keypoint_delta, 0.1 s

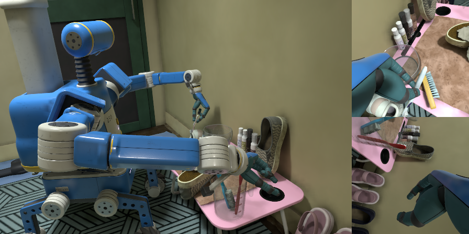R 221 427 583, 74 65 -18, 26 -3 97, 21, tips 15 22 125, 16 72 126, 6 44 74. L 68 510 1272, -45 85 -27, -89 -40 21, 0, tips 15 -37 124, 16 -55 125, 6 -45 65. Base. Camera 918, -3 36 93, 100 7 0

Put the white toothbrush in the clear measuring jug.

R500500500501500504499500495t500500500i500500500m500500500 L508482449498497492498496490t501496498i500504499m500500501 B500500500
